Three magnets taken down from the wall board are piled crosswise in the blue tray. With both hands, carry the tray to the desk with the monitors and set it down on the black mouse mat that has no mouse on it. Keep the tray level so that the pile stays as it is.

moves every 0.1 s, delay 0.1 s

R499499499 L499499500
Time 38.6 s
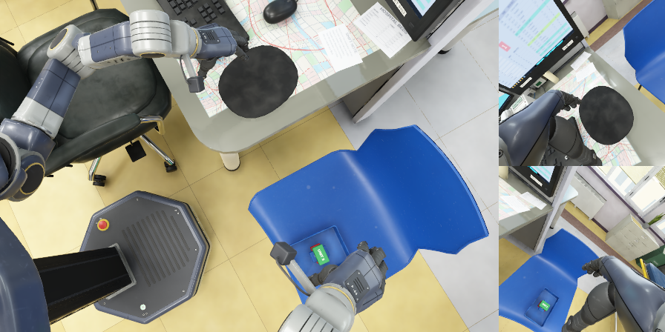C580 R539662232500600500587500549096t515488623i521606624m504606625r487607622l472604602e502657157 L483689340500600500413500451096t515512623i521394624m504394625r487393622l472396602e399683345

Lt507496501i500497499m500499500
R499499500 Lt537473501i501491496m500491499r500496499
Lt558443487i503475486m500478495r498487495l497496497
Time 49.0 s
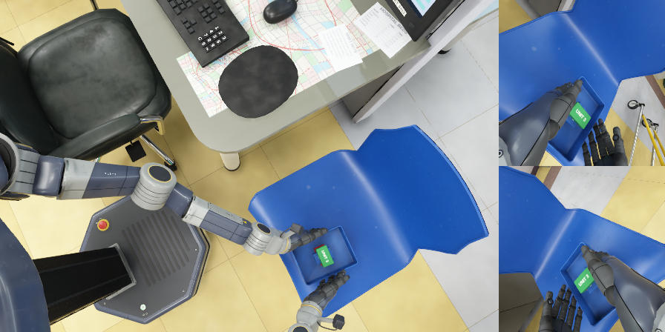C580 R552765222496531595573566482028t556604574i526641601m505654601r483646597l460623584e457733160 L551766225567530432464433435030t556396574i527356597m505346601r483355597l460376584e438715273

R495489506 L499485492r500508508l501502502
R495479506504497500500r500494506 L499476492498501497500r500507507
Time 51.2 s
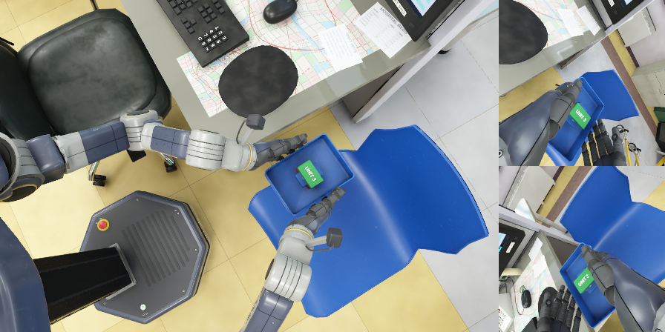C580 R527690280480531593577564495029t556604574i526641600m504654601r482645597l460623585e497704174 L526690283579529446474436428030t556396574i527356597m504346602r482355597l460377585e427713310

R473494554503495501500 L480494542497500498500m500504504
R473495554 L480496542r500507507
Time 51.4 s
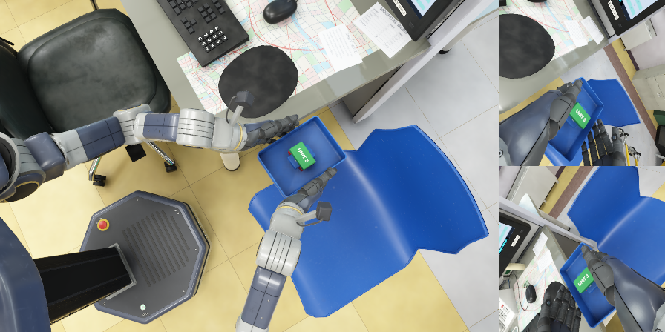C580 R523689291478531593577563497028t556604574i526641600m504653602r482645597l461623585e499701182 L521689294580529447475435428030t556396574i527356597m504346602r482355597l460377584e423714314

R473498554503496502500l500498502e503491540 L480498542497500498500l500502503
R473499554503495502500r500494507e501489539 L480499542m500505505
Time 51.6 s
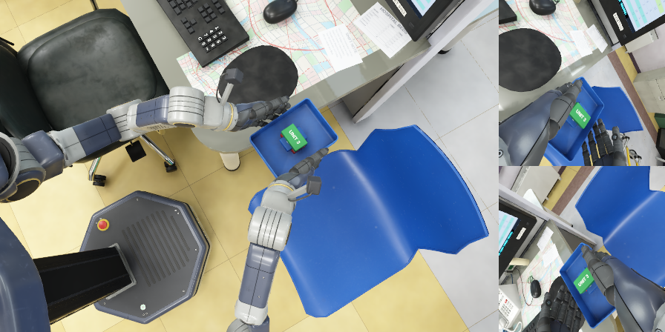C580 R518689301477531592577564498028t556604574i526641600m504653602r482645598l460623585e500699190 L516689304581529448477435428030t556396574i527356597m504346602r482355597l460377584e418716317

R473499554m500494506e497491540 L480500542498500498500
R472501554503496502500r500492508l500498503e493493541 L481502542498500497500l500501502
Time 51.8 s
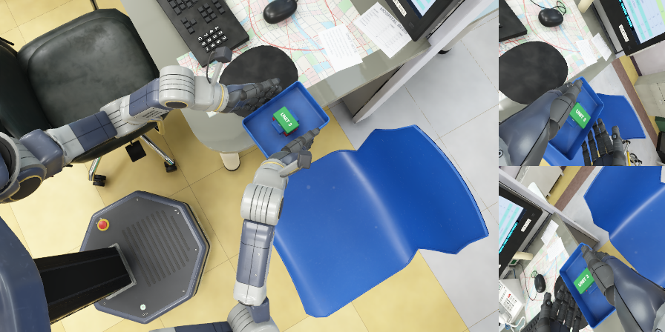C580 R514689312475531592577564499028t556604574i526641600m504653602r482645598l460623585e500696199 L511689315581529450478435427030t556396574i527356597m504346602r482355597l460377585e414717320

R473503553503495502500r501490510e490493542 L481504542497500497500l500502502
R473505553m500494507e488492540 L482506541497500498500r501507508l501503503
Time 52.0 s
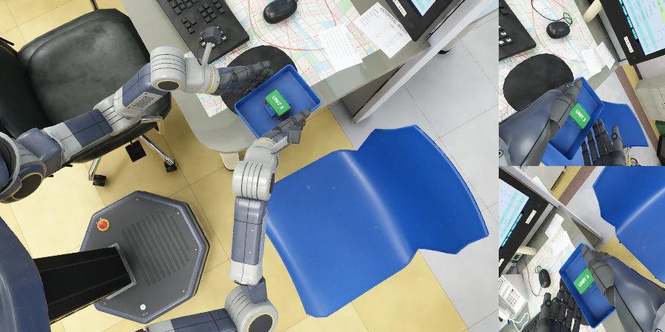C580 R509690323473531591577564501028t556604574i526641600m505653602r482645598l460623585e498693208 L507690326582528451479435427030t556396574i527356597m504346601r482355597l460377585e409718321

R473507551504496501500m499495506r500493507l500499501e486493538 L483508539498500498500m500505506l501503504
R475510545503496502500m499495506l501497503 L485512533498500497500l501502502
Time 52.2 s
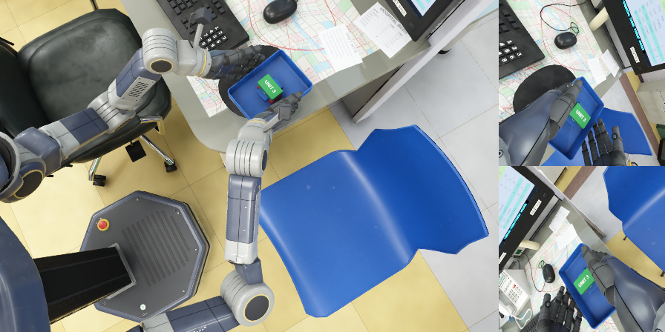C580 R505692334472531591577563502028t556604574i526641600m505653603r483645598l460623585e495691216 L502692337583529452480435427030t556396574i527356597m504347602r482355598l460378586e405719323

R478513537503496502500m499495505r500493506l500497502 L489515525r500507507
R483515526r500494505l500498502 L494517514498501498500
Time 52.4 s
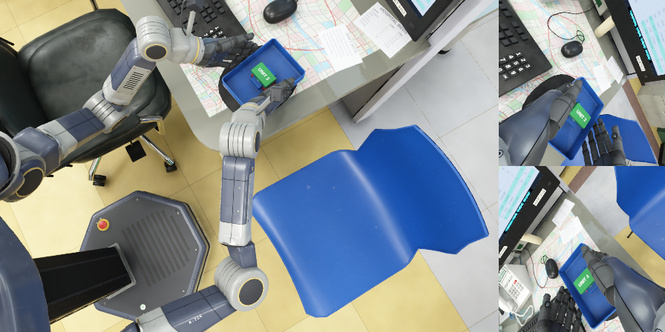C580 R502696341470532590578563503028t556604574i526641600m504653602r482645598l460623585e492691221 L499695344584528453481435426030t556396574i527356597m504347602r482355598l460378587e402720323

R487516516r500494506l500498502 L498517505l500501501
R490511509r500493507 L502513498m500504504
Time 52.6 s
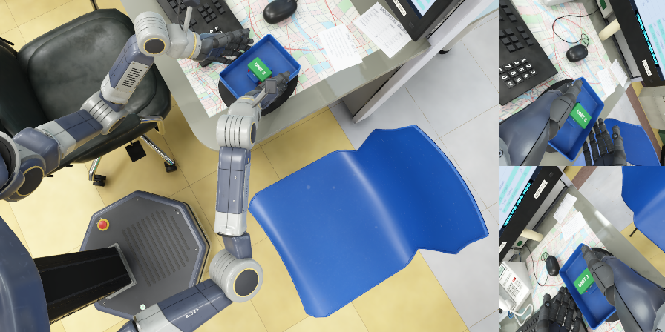C580 R501700344470532590578563504028t556604574i526641600m504653602r482645597l460623584e490692223 L497699347584529454482435426030t556396574i527356597m504347603r482356599l460379587e400722322

R492506505503497503500r500494507 L503508494497501497500l500500499
R492502504r500493507 L503503492r500505506l500500499
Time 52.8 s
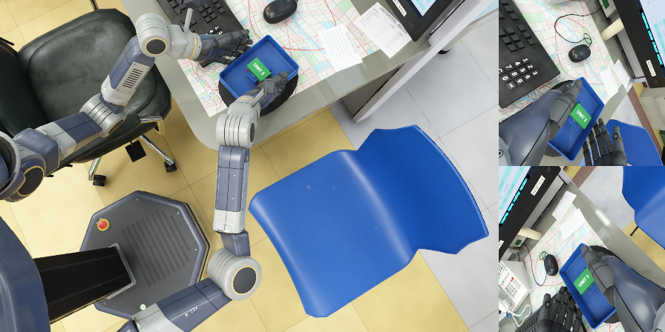C580 R500702345470532590577563504028t556604574i526641600m504653602r482645597l460623585e490693224 L497702348584528454482435426030t556396574i527356597m504348603r482356599l460379587e400723320

Rl500497503 Lm500503503r500505505l500500499
L504499492l500500498
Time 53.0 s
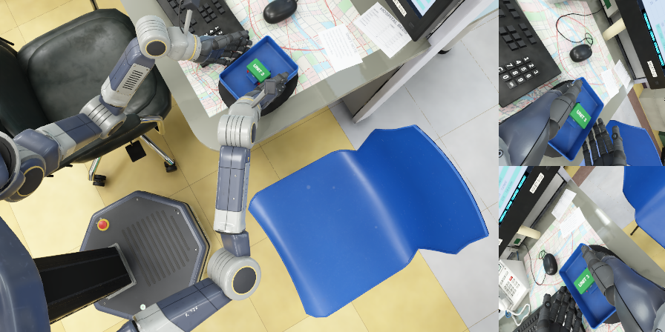C580 R500702345469532590577563504028t556604574i526641600m504653602r482645597l460623585e490693224 L497702348585528455482435426030t556396574i527356597m504347603r482355598l460378587e399723320

R492497503r500493507l501497504 Lr500505505l500499497
Rl501497504 Lm500503503l500499497
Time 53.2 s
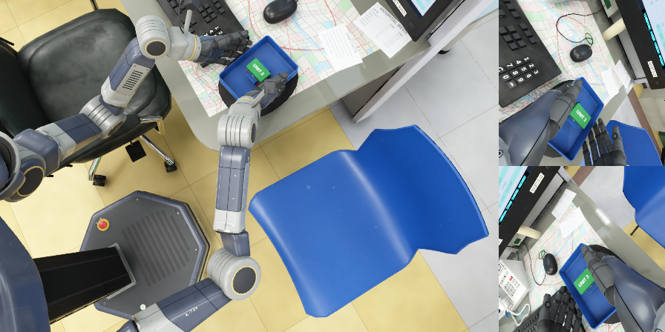C580 R500702345469532590577563504028t556604574i526641600m504653602r482644597l460623585e490693224 L497702348585528455482435426030t556396574i527356597m504347602r482355598l460378586e400723320

Rm499495505r500493508 Ll500498496
Ll500498495
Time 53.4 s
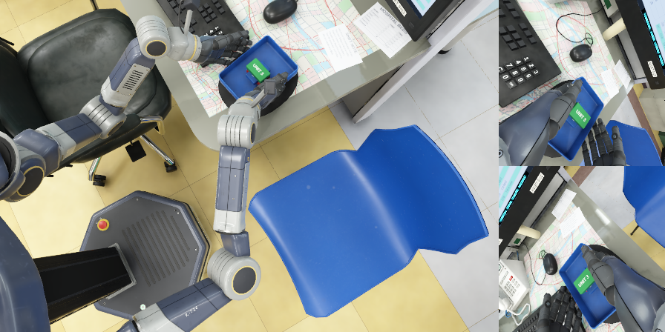C580 R500702345469532590577563504028t556604574i526641600m504653602r482644598l460622586e490693224 L497702348585528455482435426030t556396574i527356597m504346601r482355597l460377585e400723320

R492499503503499502500m499496505r500493507l500498503 L503501492498503498500l500497495
R492502503503500501500r500494506 L503503492498504497500r500507507l500498495
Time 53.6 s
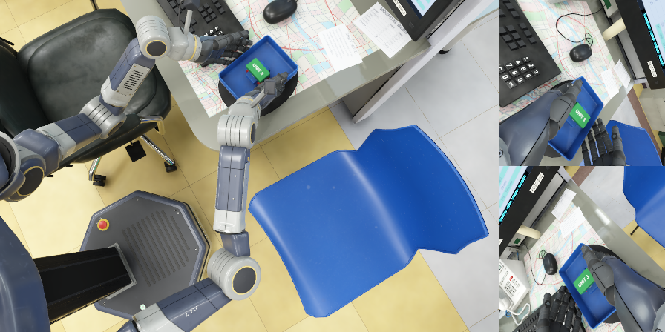C580 R500703345470532590577563504028t556604574i526641600m504653603r482644598l460622586e490693224 L497702348585528454482435426031t556396574i527356597m505346601r482354596l460376583e399723320

R492503503503500501500l500498502 L503505492498504497500m500505505l499497494
R492502503503500502500m500496504l501495505 L502505493498504497500r500508508l499498494
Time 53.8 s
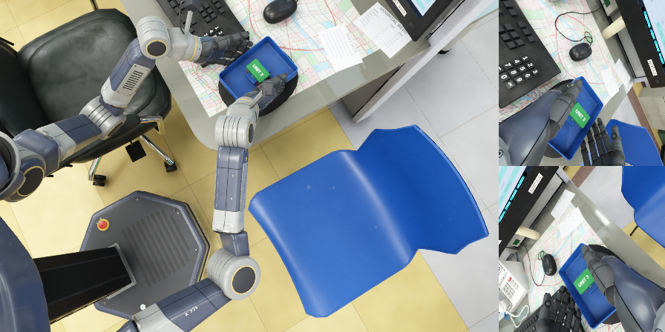C580 R500704345471532590578563503028t556604574i526641600m504653603r482644598l460622586e489694223 L497704347584527453480435427031t556396574i527356597m505346600r482354595l460375582e399724319

R493502503m500497503l501498501 L502504493m500505506l499497494
R493503503m500497503r501495505 L503505492497503498500l500501500
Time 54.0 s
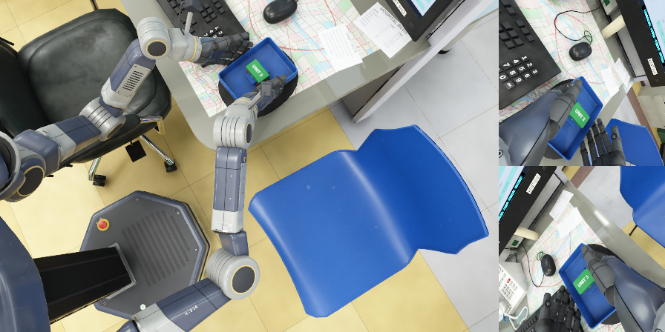C580 R500705345472532591578563502028t556604574i526641600m504652604r482643599l460620588e489695223 L497705348584527453479435427031t556396574i527356597m505345600r483353595l459373579e398725319

R494503503r501496504l501501498 L503505491m499506507l500502503
R494503503m501498503r501496504e500501500 L503505492m499507508r499509510l500503505e497502499
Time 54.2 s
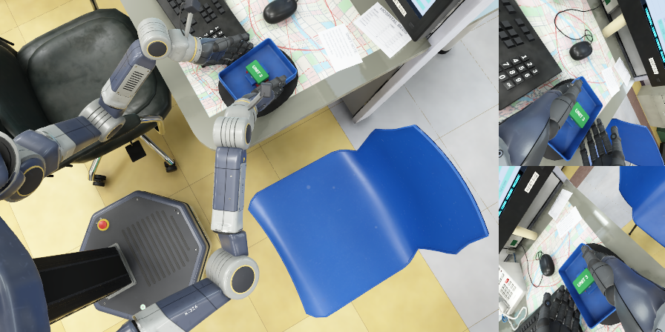C580 R500706345472532591578563502028t556604574i526641600m504652603r482643599l460621588e489695223 L497706348584526452479435427031t556396574i527356597m505345599r483353594l460374580e398725318

R494503503m501498503r501496504l501500498e500501500 L503505492
R494504503m500498502l500500498 L503506492m498508508r499510511l500502503
